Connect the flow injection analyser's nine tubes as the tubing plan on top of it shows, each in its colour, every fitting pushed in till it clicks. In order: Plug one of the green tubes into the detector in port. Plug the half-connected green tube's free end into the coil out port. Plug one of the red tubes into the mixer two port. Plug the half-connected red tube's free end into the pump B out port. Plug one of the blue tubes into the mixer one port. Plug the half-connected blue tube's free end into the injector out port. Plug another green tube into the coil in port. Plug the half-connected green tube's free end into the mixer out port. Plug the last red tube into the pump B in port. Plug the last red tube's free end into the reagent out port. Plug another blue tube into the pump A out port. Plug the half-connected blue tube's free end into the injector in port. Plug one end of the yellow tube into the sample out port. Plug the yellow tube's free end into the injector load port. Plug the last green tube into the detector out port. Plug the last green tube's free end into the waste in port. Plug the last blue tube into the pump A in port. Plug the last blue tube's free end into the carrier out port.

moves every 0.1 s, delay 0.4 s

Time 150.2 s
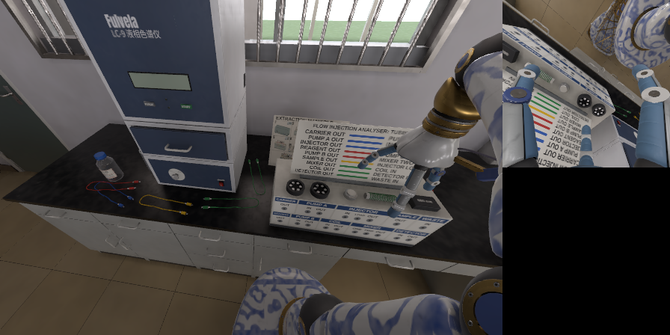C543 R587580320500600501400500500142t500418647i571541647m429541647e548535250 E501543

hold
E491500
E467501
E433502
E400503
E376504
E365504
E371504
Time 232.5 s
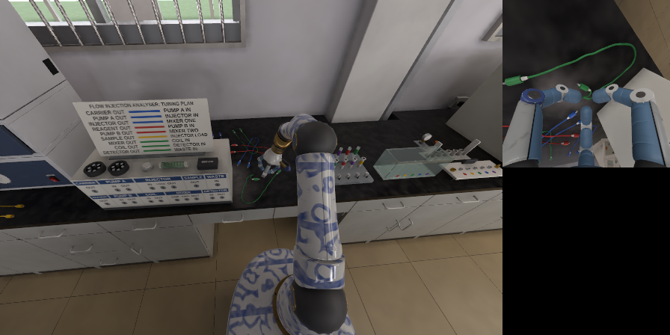C547 R519667398467594494408466483018t500484632i516509631m485509631e540567333 E495547

R502496501500505500500
R504492502500511501500
R506488503500517501500
R507486504500521501500
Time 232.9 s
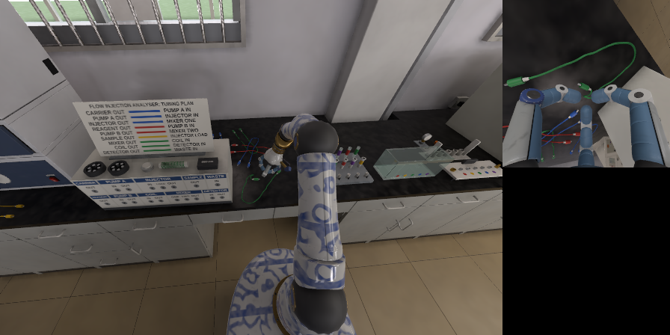C547 R520667398466594494408466483019t500483632i515509632m485509632e540567332 E495547

R507485504500524502500e496486487
R507486504501526502500
R507489504501526501500
R507492504501527501500
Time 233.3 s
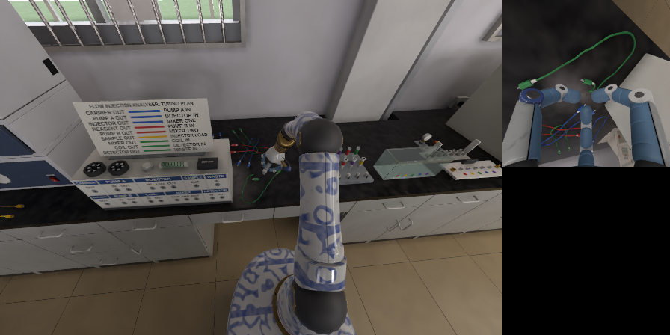C547 R521663400465594501407465501020t500482632i515509633m484509632e541564330 E495547

R506495503501526501500
R506497503502527501500
R505499502502527501500
R506500502502526500500
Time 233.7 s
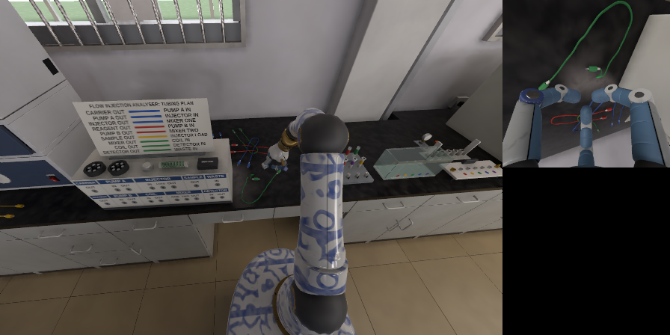C547 R524658402465592515415462536020t500482632i515509633m484509632e539558324 E495547

R505500503502526500500
R505500503502527500500
R505499503503527500500
R504499503503526500500
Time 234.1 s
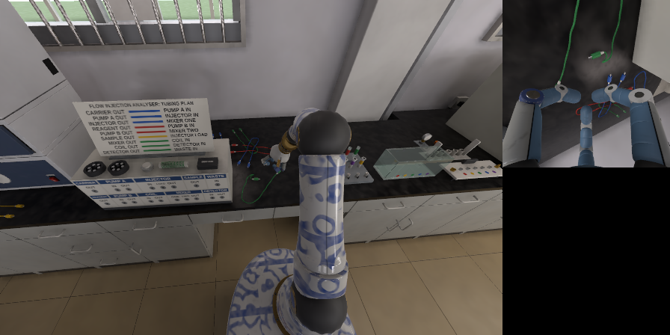C547 R527657404472591530436459565020t500482632i515509633m484509632e537553320 E495547

R504500503502526501500
R504501503502527501500
R505500504502527500500
R505500504502527500500
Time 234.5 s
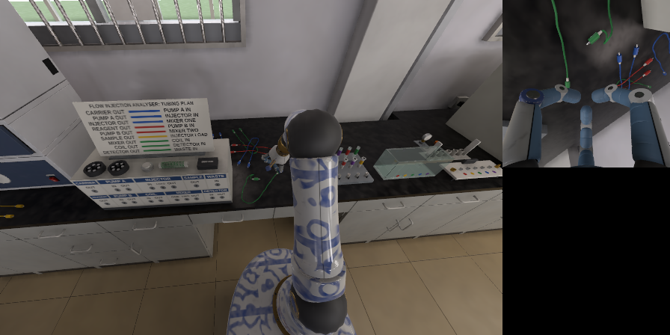C547 R529657405484590540462457582020t500482632i515509633m484509632e531551316 E495547

R505503504502526500500
R505507505502526499500
R506511506502527499500e452531505
R506515506503527498500e452538507
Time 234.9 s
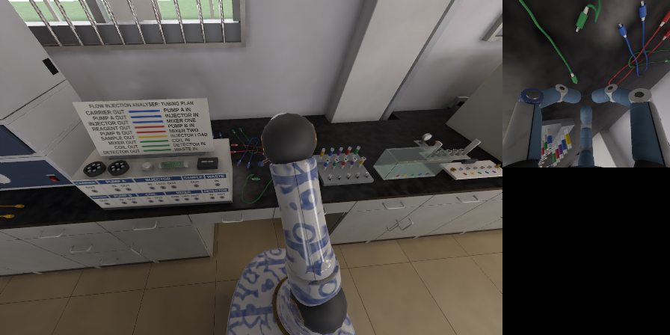C547 R532657407502589546502454589020t500482632i516509633m484509632e520552315 E495547

R506518506503527498500
R506520506502525498500
R505521505502520498500
R504522503502514499500
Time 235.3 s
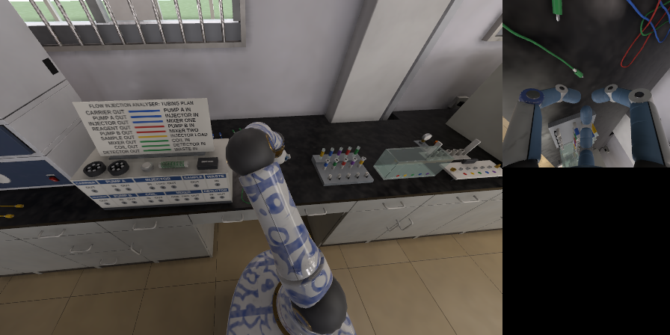C547 R535660409519588544536452580020t500482632i516509633m484509632e503560316 E495547

R503523501501508500500
R502523500
R500514500
R500505500500500500500
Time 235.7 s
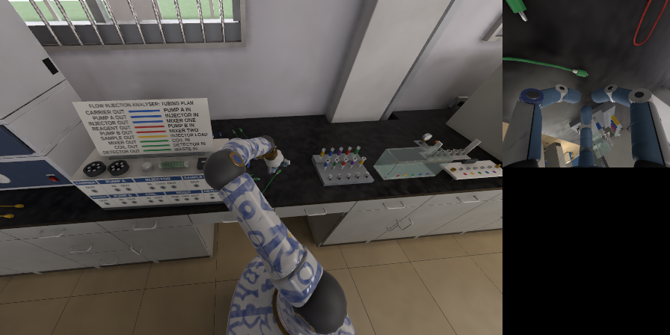C547 R538669411535586538558449563020t500482632i516509633m484509632e488578320 E495547

hold
hold
Rt500505504
Rt500512505
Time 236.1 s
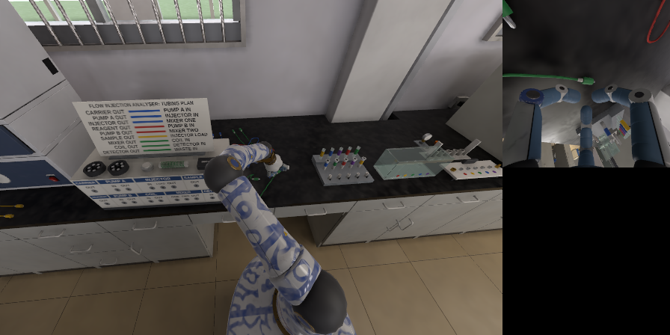C547 R538677411536586536561449560020t500482632i516509633m484509632e487585323 E495547

Rt500518496
Rt500523485
Rt500522483
Rt500520481
Rt500517481
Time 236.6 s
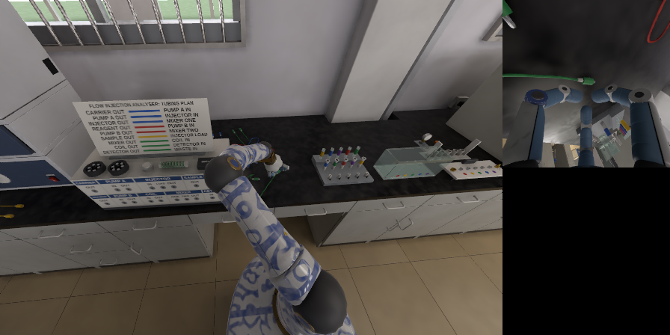C547 R538677411536586536561449560016t500488636i516509633m484509632e487585323 E495547

Rt500512484
Rt500507491
hold
hold
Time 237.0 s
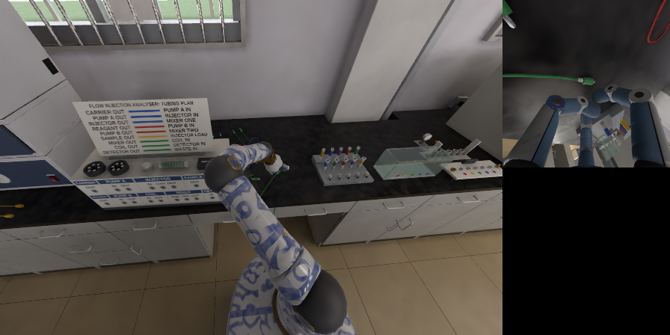C547 R538677411536586536561449560018t500516618i516509633m484509632e487585323 E495547

R499507500500496500500
R497516501500492500500
R498521501500492500500
R498521501500494500500t500500499
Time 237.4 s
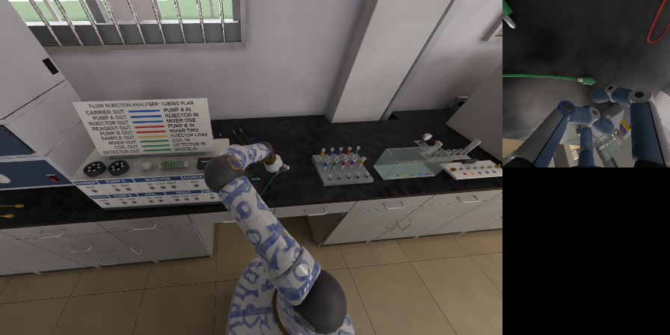C547 R538677411536586536561449560027t500528602i516509633m484509632e487585323 E495547

R499517501t500500498
R499512500
R500507499t500499500
Rt500500501
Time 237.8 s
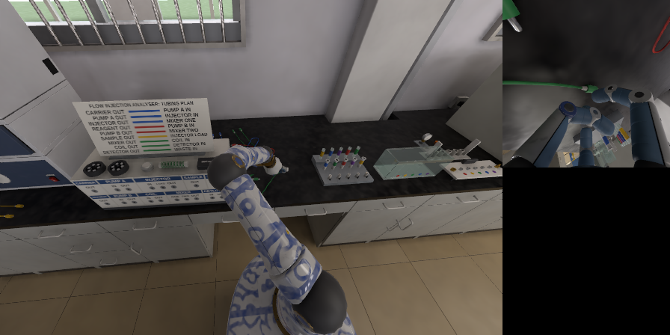C547 R537682412534586539556449565027t500528602i516509633m484509632e489585325 E495547

hold
Rt500500501
Rt500500501
hold
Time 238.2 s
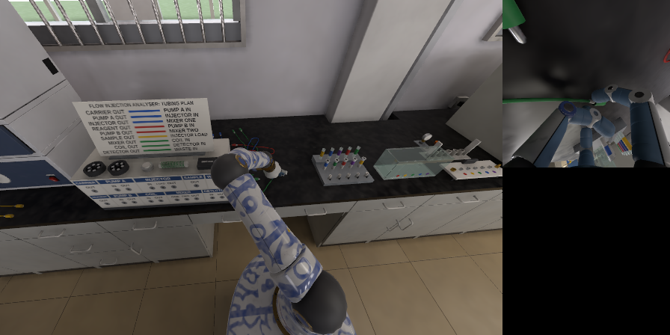C547 R537688412533586540554449566027t500528600i516509633m484509632e490587327 E495547

Ri492495502m508495502
Rt500500499i490494499m510494499
Rt500500498i486492488m514492488
Ri486492488m514492488
Ri486494487m514494487
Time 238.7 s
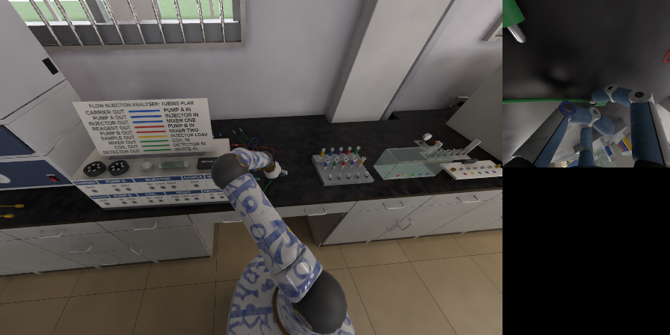C547 R537688412532586540555449566026t500528602i515509633m485509633e490587327 E495547

Rt500500501i485497487m515498487
Ri484500487m516500487
Rt500500502
hold
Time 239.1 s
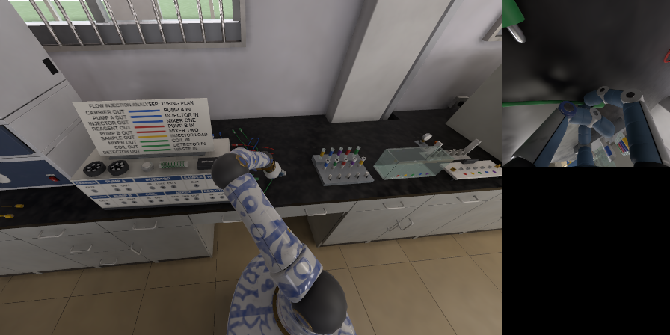C547 R537688412532586540555449566014t500528601i508501629m492501629e490587327 E495547

Rm516500489
hold
hold
hold
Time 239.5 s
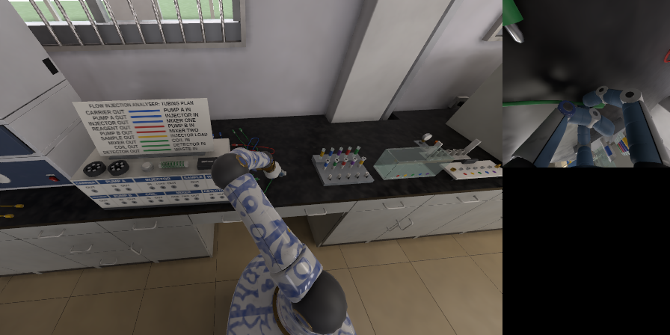C547 R537688412532586540555449566013t500528602i508500627m492500627e490587327 E495547

R500488500
R499477499500499500500
R496471493499497500500
R492471488499495500500
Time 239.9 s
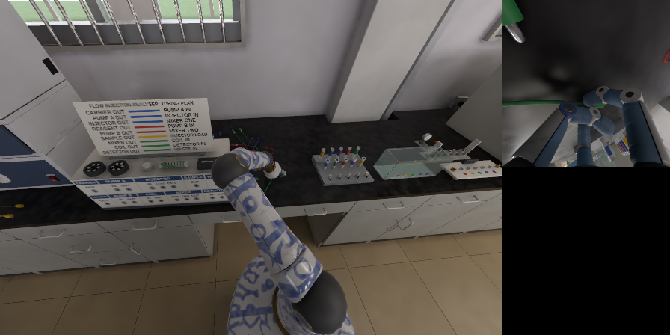C547 R537688412532586540555449566013t500528603i508500627m492500627e490587327 E495547

R486471480498491501500e501467477
R482473473497487501500
R479474469496486501500
R478475469496486502500
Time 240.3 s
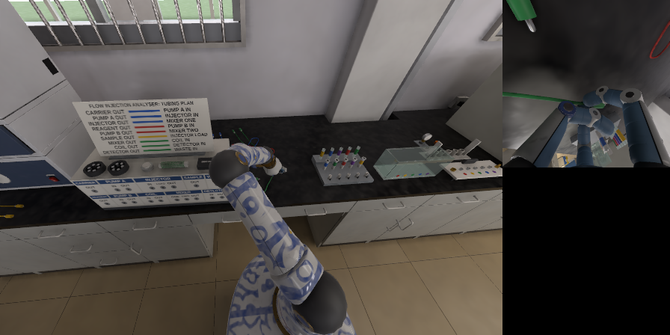C547 R535679410531586540552449568013t500528603i508500627m492500627e490581324 E495547

R478475468496485502500
R478477468496485501500
R477480467497487501500
R476484466497488501500
